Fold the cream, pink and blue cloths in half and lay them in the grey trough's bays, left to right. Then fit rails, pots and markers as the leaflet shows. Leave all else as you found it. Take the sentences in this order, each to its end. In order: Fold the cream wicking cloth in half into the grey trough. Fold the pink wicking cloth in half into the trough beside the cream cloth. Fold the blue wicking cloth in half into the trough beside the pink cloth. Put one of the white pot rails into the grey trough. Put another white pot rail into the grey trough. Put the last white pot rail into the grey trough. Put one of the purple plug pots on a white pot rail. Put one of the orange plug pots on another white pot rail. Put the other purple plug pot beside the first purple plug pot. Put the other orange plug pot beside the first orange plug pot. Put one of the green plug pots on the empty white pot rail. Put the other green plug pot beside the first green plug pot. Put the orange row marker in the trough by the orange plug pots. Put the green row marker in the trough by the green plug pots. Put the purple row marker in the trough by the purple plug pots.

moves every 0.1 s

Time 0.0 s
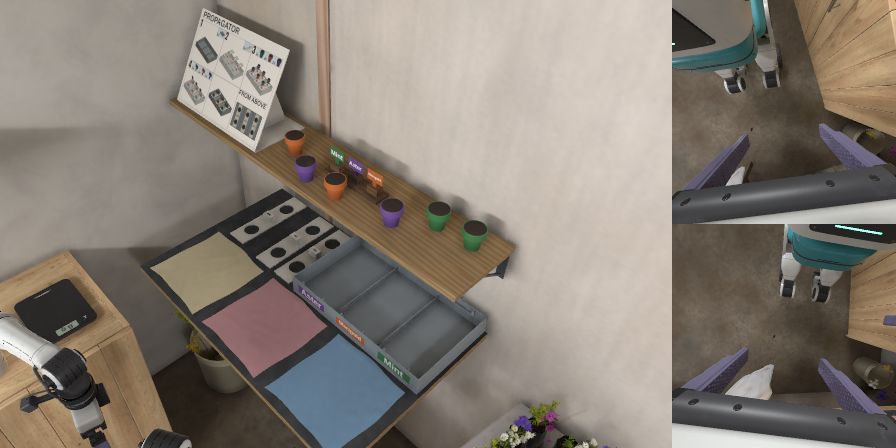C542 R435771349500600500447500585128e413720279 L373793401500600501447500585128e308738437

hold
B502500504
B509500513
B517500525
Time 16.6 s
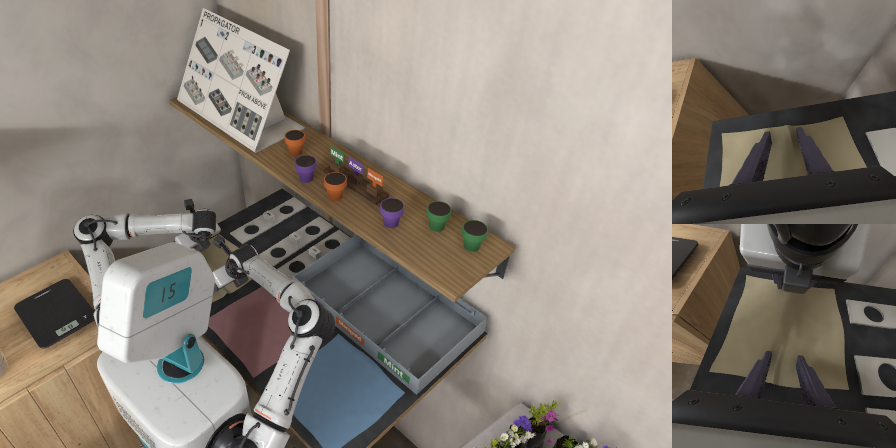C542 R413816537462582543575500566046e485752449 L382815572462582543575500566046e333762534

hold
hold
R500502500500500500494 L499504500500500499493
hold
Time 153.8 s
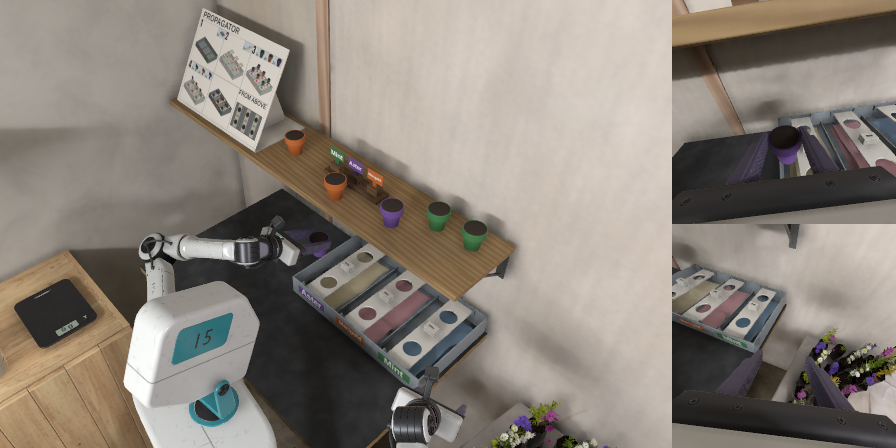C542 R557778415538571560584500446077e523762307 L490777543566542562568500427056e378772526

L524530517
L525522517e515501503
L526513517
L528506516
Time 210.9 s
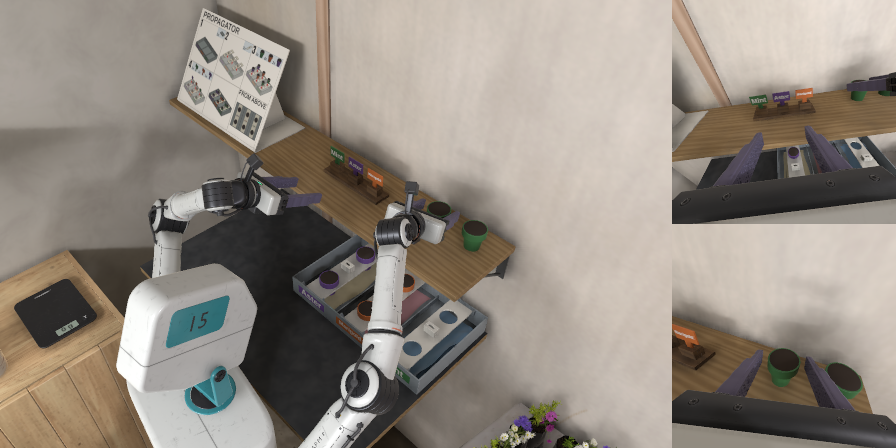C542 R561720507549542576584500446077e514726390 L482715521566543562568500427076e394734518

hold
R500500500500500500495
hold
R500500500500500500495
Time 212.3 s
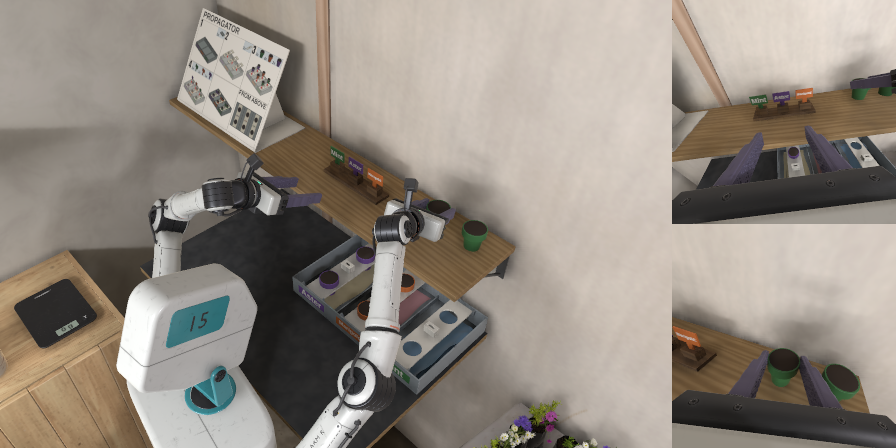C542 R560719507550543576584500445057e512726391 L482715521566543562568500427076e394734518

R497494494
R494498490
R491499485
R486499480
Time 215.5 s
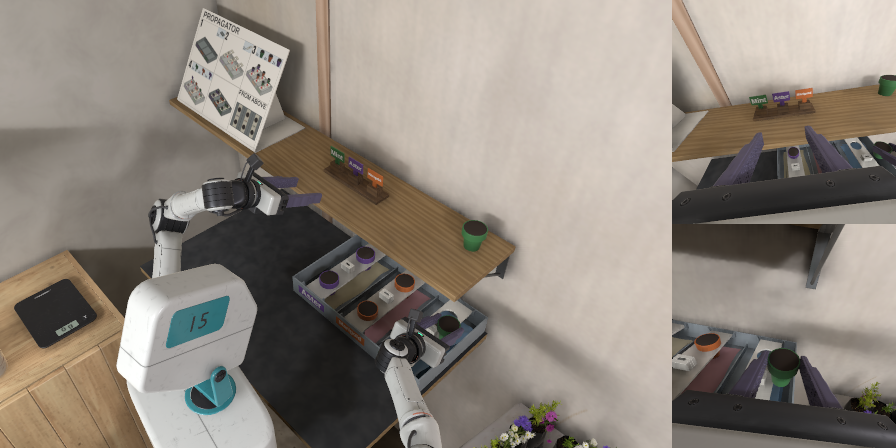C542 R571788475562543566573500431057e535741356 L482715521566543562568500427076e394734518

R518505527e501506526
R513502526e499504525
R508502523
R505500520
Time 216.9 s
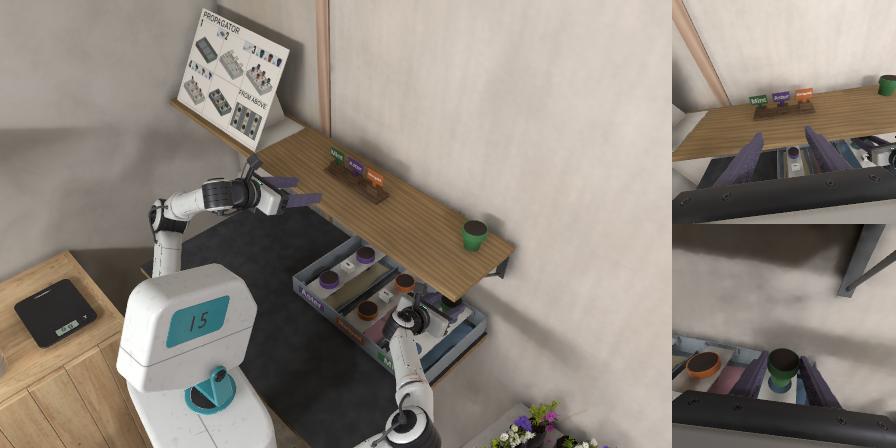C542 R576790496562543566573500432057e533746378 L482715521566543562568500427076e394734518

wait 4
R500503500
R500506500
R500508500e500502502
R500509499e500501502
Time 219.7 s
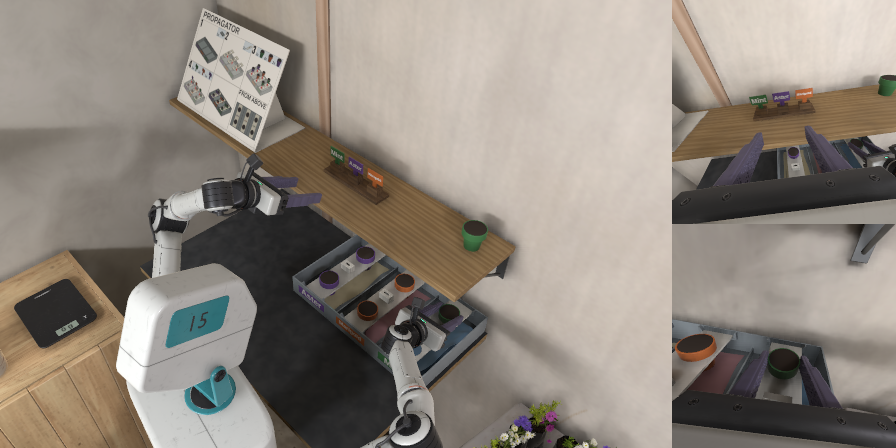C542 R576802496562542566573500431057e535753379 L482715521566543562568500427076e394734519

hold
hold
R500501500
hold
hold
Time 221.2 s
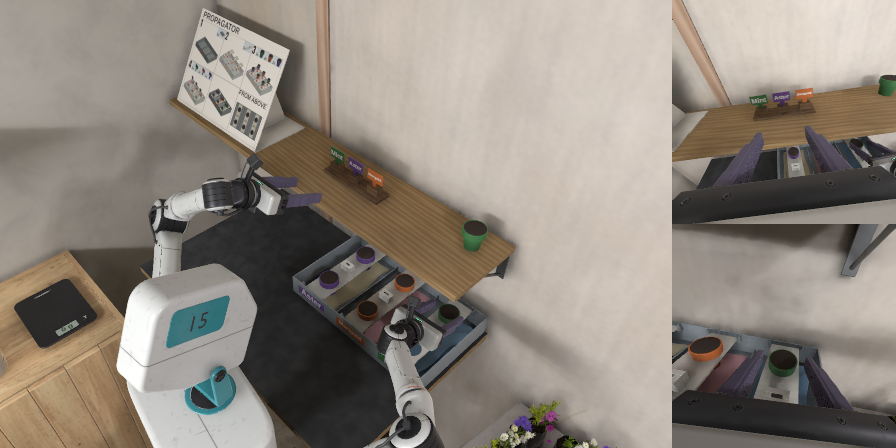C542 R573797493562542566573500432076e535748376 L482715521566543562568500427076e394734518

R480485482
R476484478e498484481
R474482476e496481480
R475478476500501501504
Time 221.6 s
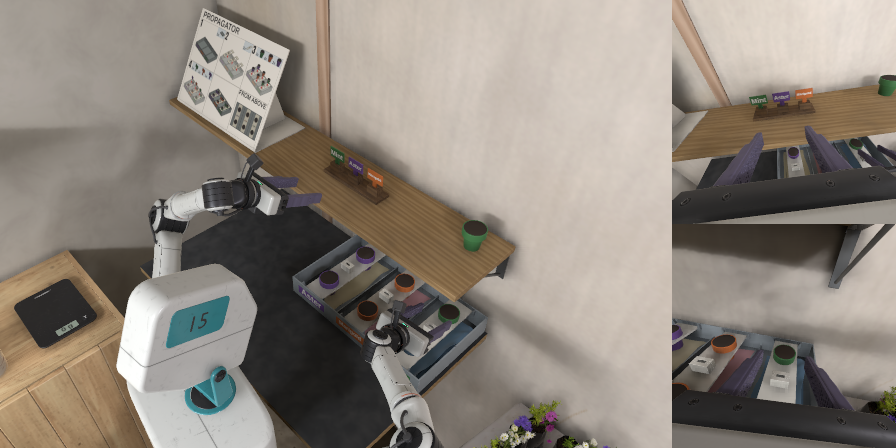C542 R561789482562542566573500431076e534742367 L482715521566543562568500427076e394734518

R476473475
R478469474499500500506
R480465473e490479472
R482462473e488479471
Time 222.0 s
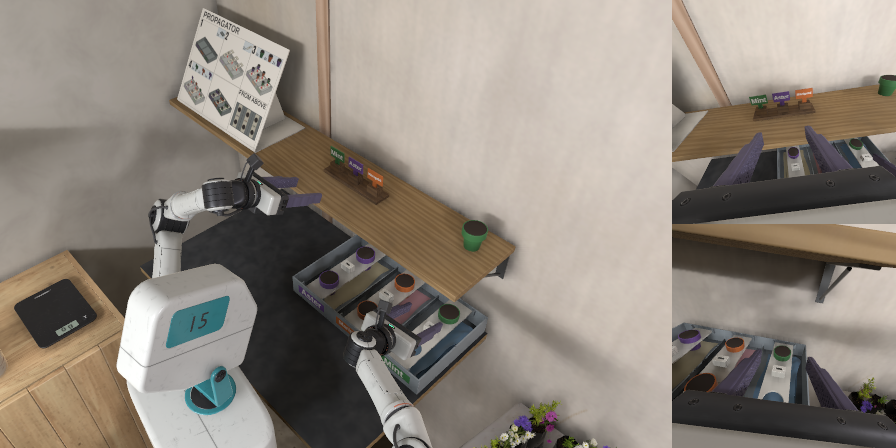C542 R552774470562542566573500431082e531734356 L482715521566543562568500427076e394734518

R483459474500499500500e487481470
R485457475e486484470
R487455475e486486471
R489452476e487489473
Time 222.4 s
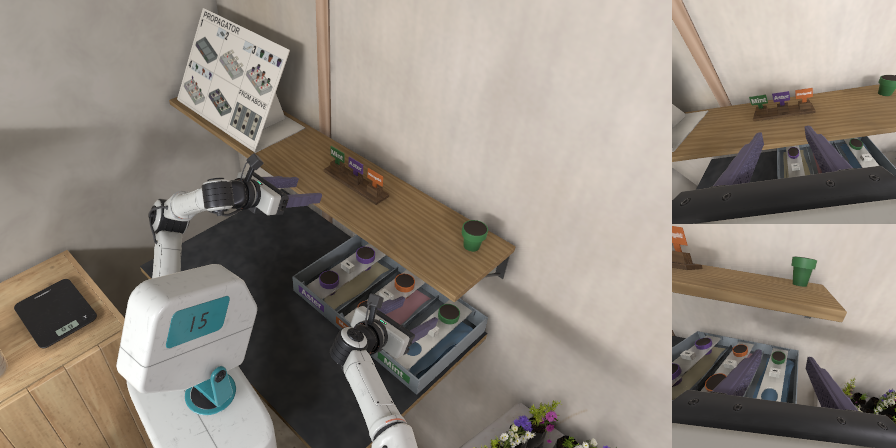C542 R545755459561542567574500432082e526727343 L482715521566543562568500427076e394734518

R493451480500499501500e487490479
R498454486e489492486
R501461492e491492494
R502469497
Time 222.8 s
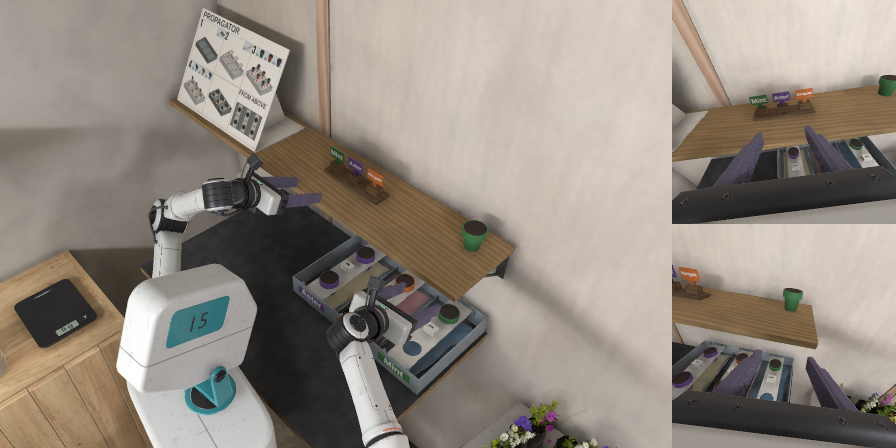C542 R545736453560542567574501433082e521723336 L482715521566543562568500427076e394734518

R502471498
R502472498
R502470498
R503471499
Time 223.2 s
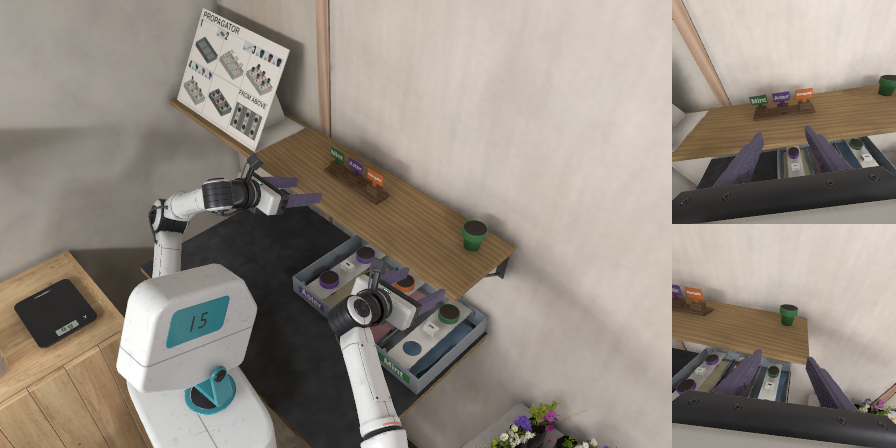C542 R545723453560542567574501433082e519720337 L482715521566543562568500427076e394734518

R504481501
R506491505500500499500
R511496510
R515498514
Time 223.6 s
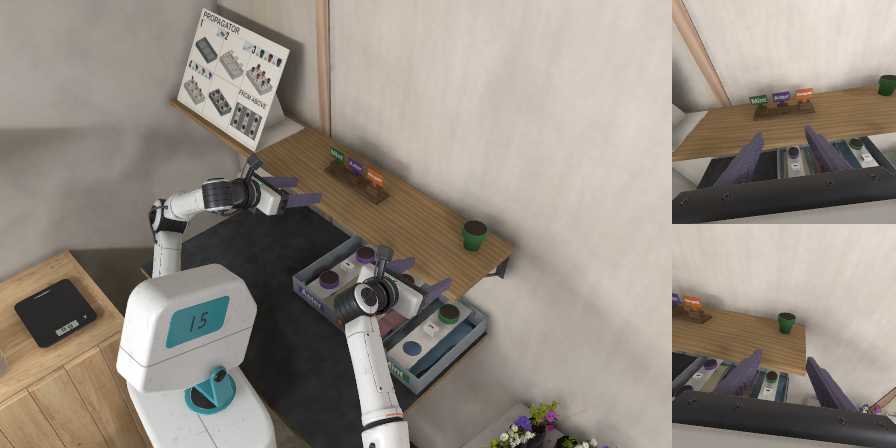C542 R549719456561542567574500433082e518719341 L482715521566543562568500427076e394734518

R518498518e501498516
R520498522
R522498525
R525499526
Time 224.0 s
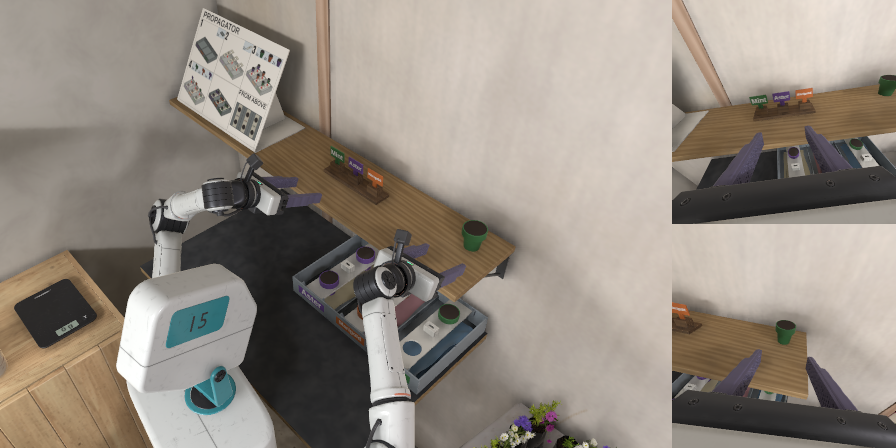C542 R557719464561543567574500433082e519719350 L482715521566543562568500427076e394734518

R526499528
R525499529
R524500529
R523500527
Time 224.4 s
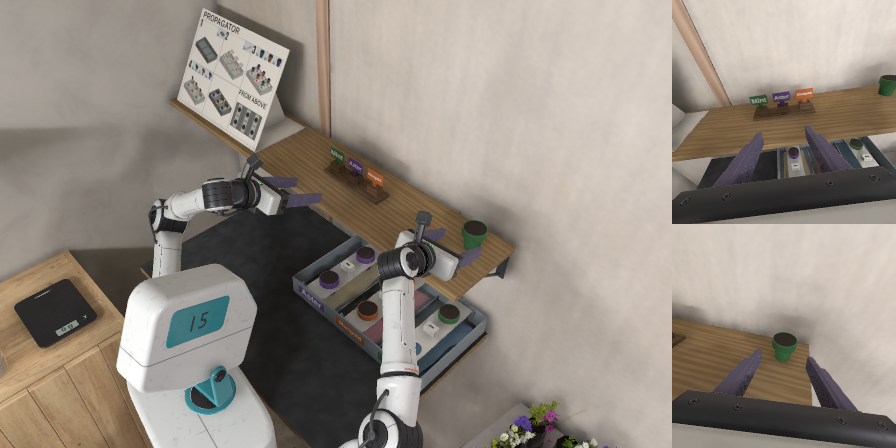C542 R568718477560543567574500433082e521721363 L482715521566543562568500427076e394734518

R514499517
hold
hold
R500499499
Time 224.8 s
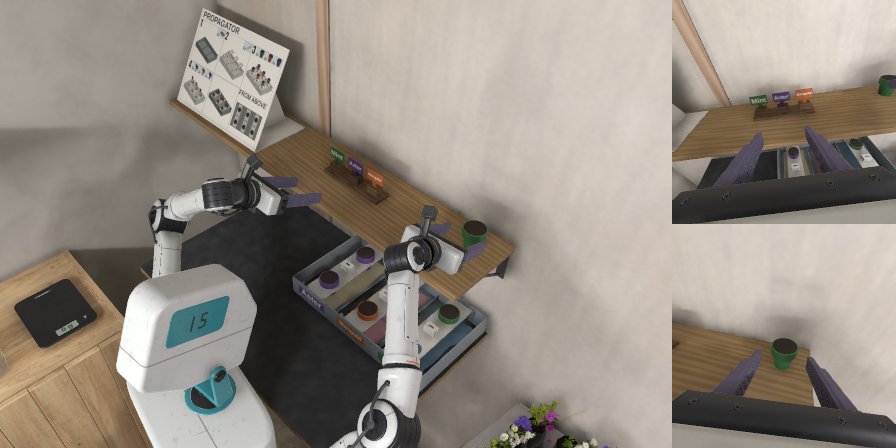C542 R571718481561542567574500433082e520722369 L482715521566543562568500427076e394734518

hold
hold
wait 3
R504501504500500500497
R508502509
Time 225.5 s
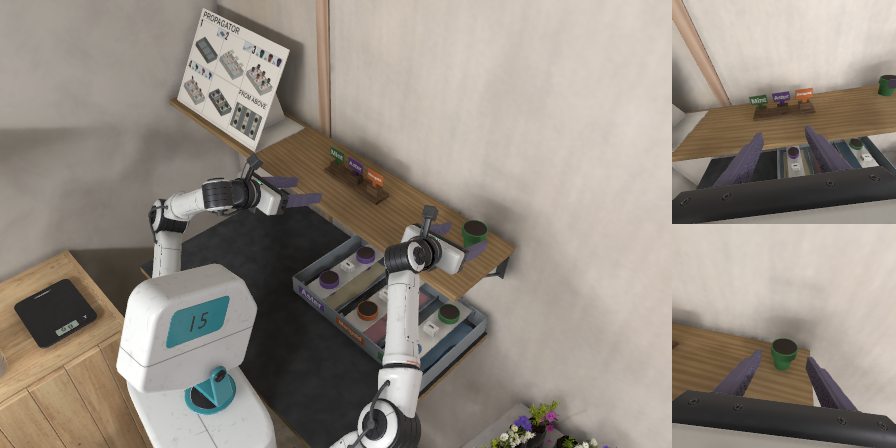C542 R572718482561542567574500433082e521722369 L482715521566543562568500427076e394734518

R509503511
R509502510
R509502509500501500497
R508502509
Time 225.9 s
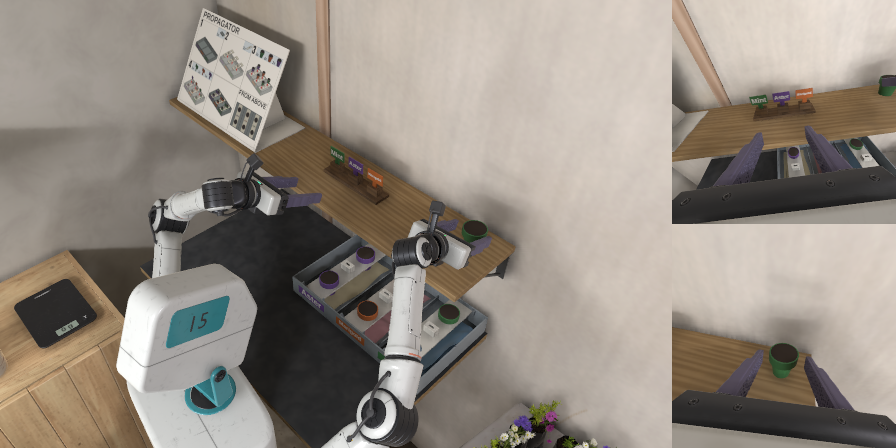C542 R576720486561543567574500433076e520724375 L482715521566543562568500427076e394734518

R506502508
R506501506
R505500505
R503500504
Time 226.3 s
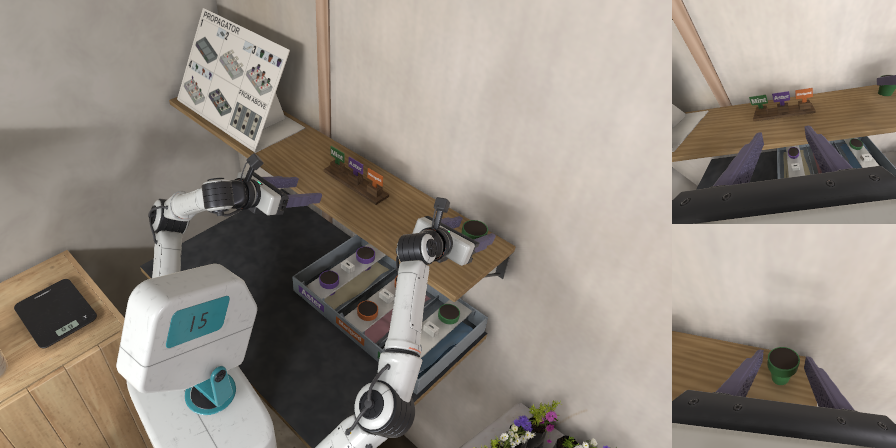C542 R579720489561543567574500432076e519725380 L482715521566543562568500427076e394734518

R502501502
hold
R501500500
hold
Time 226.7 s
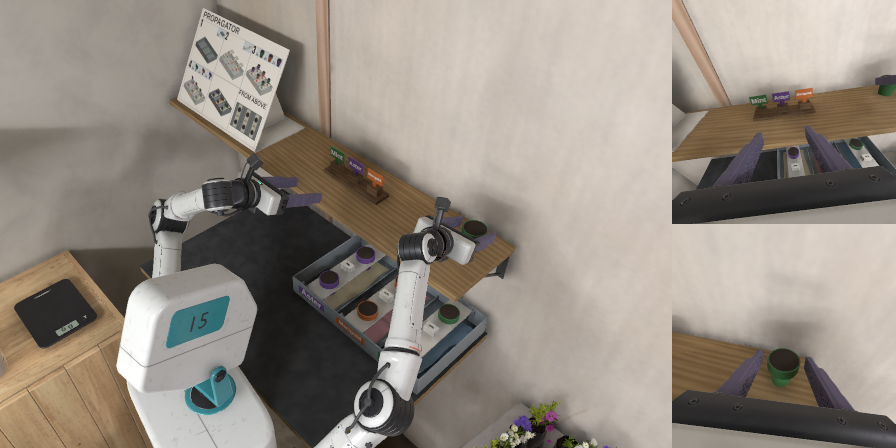C542 R579720490561542567574500432076e519726380 L482715521566543562568500427076e394734518

hold
R500500500500500500495
hold
hold
hold
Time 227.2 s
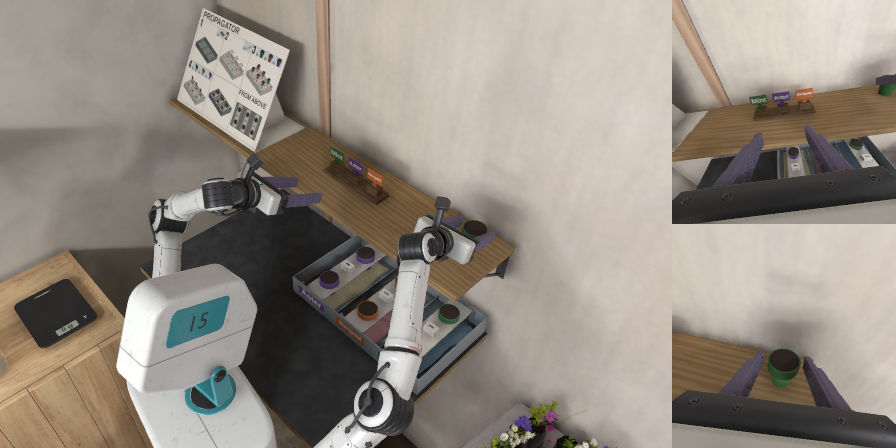C542 R579720490561542567574500433071e519726380 L482715521566543562568500427076e394734518

R500500499500500500495
hold
R500500500500500500495
hold
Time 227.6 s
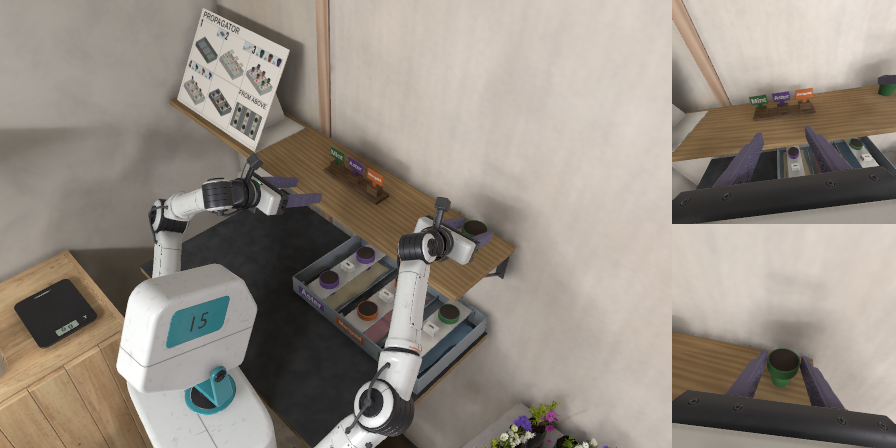C542 R579720490561542567574500432061e519726380 L482715521566543562568500427076e394734518

R500500500500500500495
R500500500
R500500500500500500495
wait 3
R499496499
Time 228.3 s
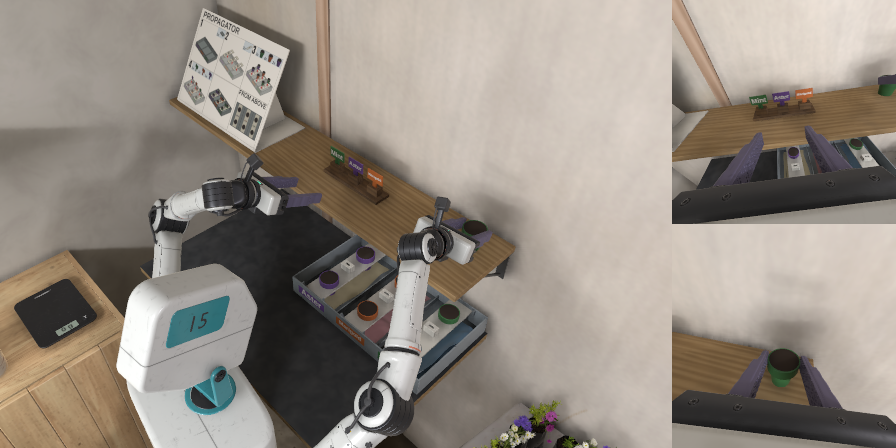C542 R579720490561542567574500433057e519726380 L482715521566543562568500427076e394734518

R498492498500499500500
R497491496
R495494495
R491497491
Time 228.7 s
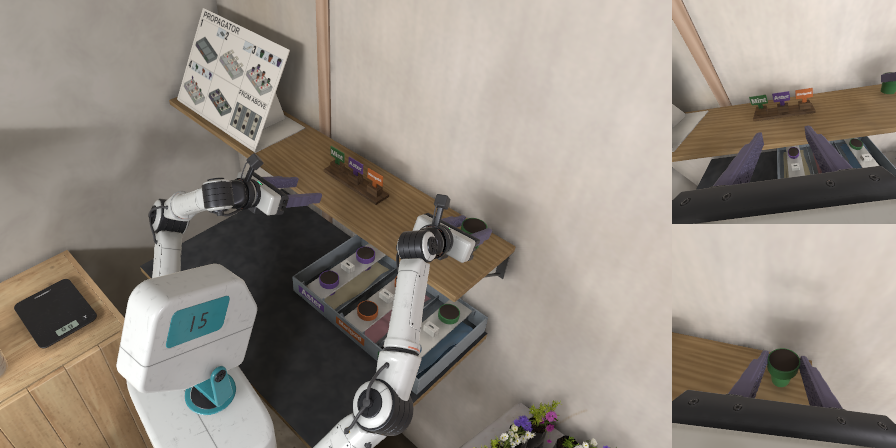C542 R578717489560542567574500433057e519724379 L482715521566543562568500427076e394734518

R488499486
R484499481e501491474
R480499478
R476500475
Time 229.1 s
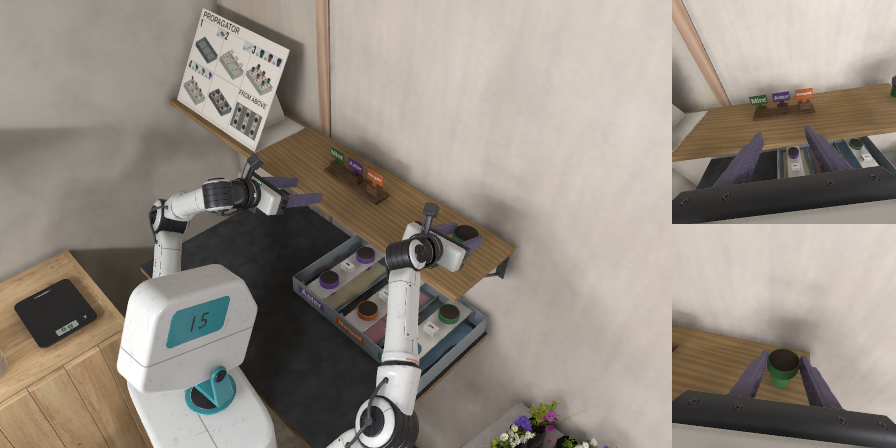C542 R572717482561542568574500433057e520721368 L482715521566543561568500427076e394734518

R474500472
R472500470
R471500469
R472500469
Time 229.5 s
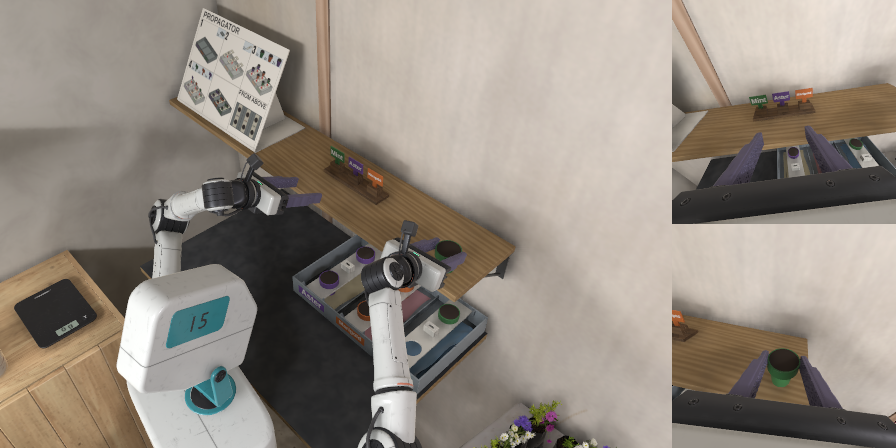C542 R559717468561542568574500433057e520719353 L482715521566543561568500427076e394734518

R473500471
R476500475e494496476
R480503479e494497480
R484512483
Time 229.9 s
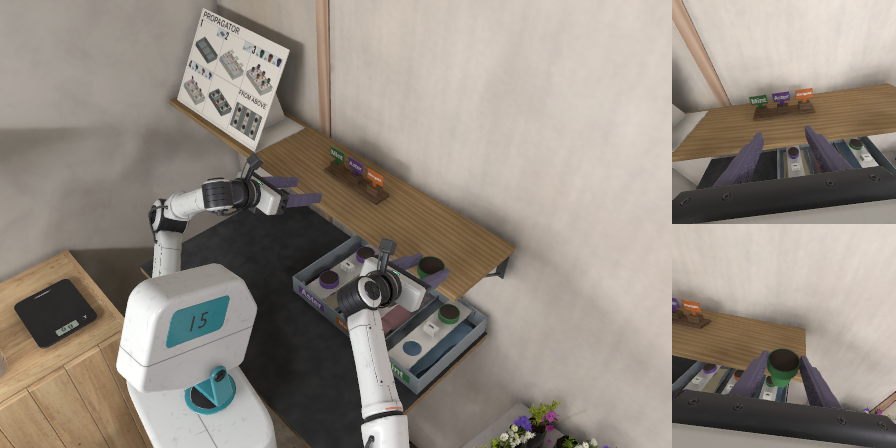C542 R549717456561542568574500433057e518718342 L482715521566543562568500427076e394734518

R487523487
R492532494
R495538501
R497545506
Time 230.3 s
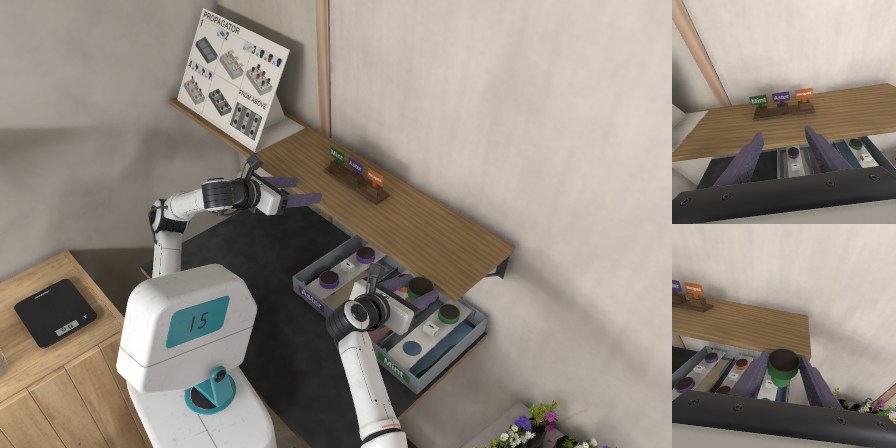C542 R545728453561542567574500433057e520722336 L482715521566543562568500427076e394734518

R497549509e507506504
R498548511e506504509
R499545514499501500500
R502543517
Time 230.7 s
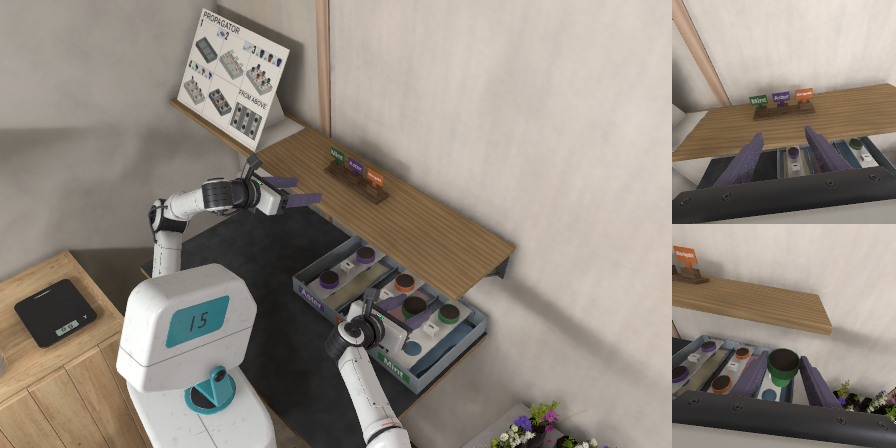C542 R544749457561542567574500433057e523724340 L482715521566543562568500427076e394734518

R505542519
R506540518
R505538516e509510521
R505536514e508510519
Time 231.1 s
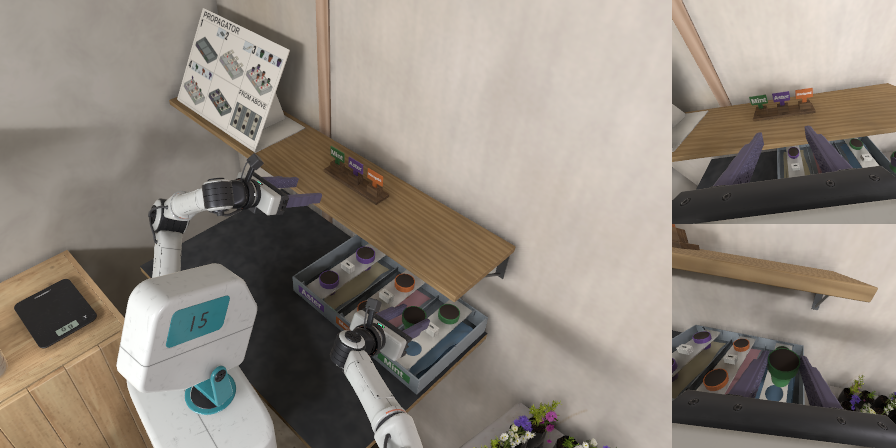C542 R546767465562543566573500432057e528729350 L482715521566543562568500427076e394734518

R505534511e509513517
R505531509e508513515
R504528507e507512513
R502522504e506512510
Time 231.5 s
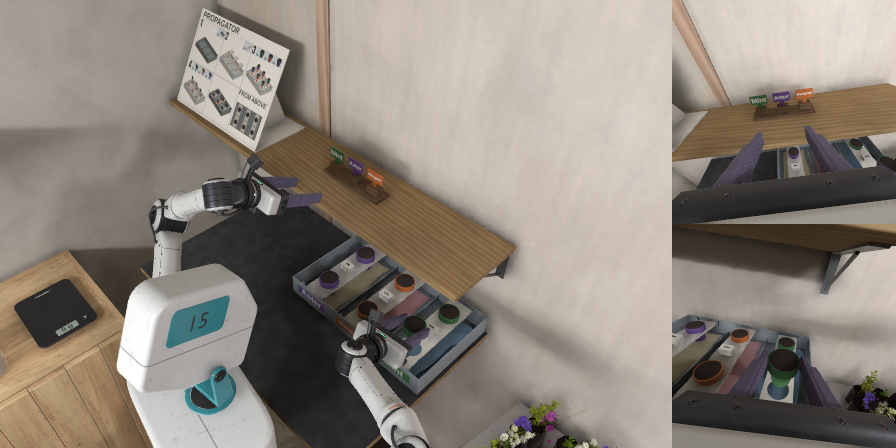C542 R548783470561543566574500432057e532734357 L482715521566543562568500427076e394734518

R501518501e504509506
R500513500
R499509500
hold
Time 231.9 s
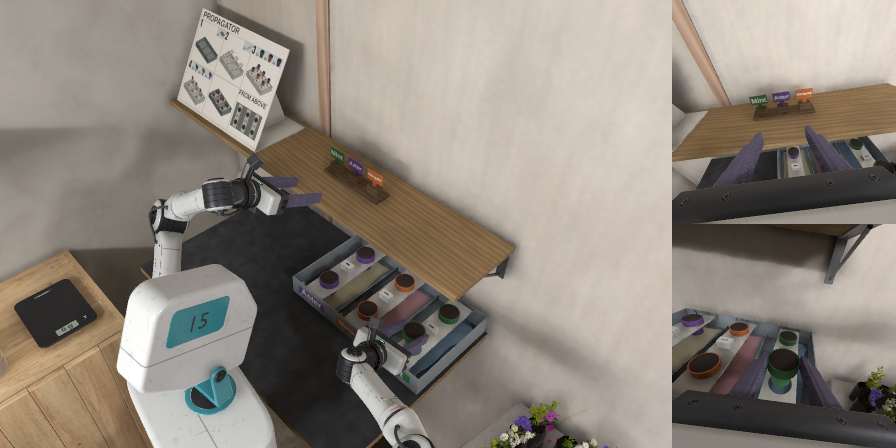C542 R548789470561543566574500432057e533737359 L482715521566543562568500427076e394734518

hold
R500500499
hold
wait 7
R501503501
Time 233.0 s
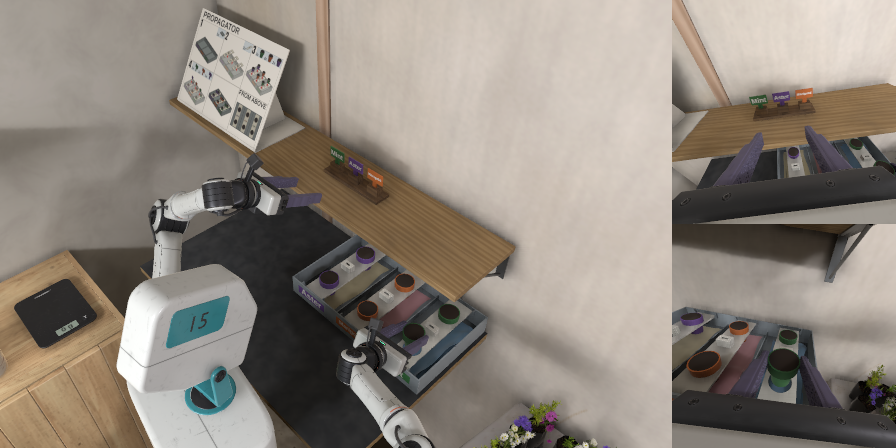C542 R548790470561543566574500432057e533737359 L482715521566543562568500427076e394734518

R501506501
R501508501
R500509500
R500511500
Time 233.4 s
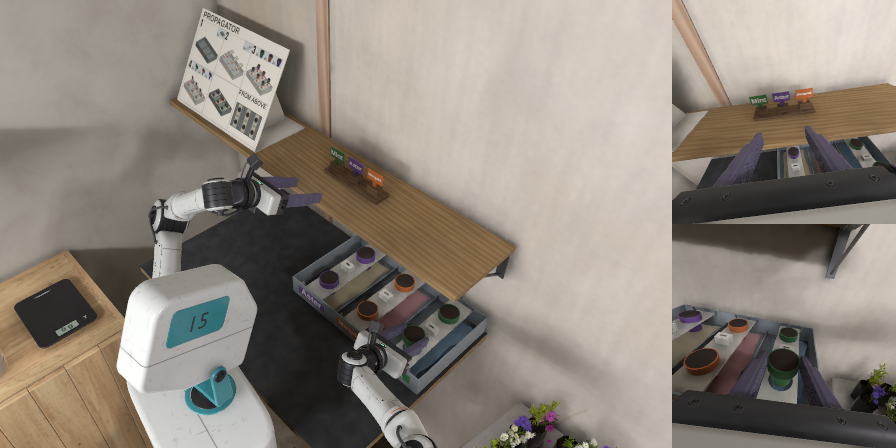C542 R549793470561543566573500432057e534740360 L482715521566543562568500427076e394734518

R500512500
R500511500e501504505
R499511500e501503505
R499510500e501503504
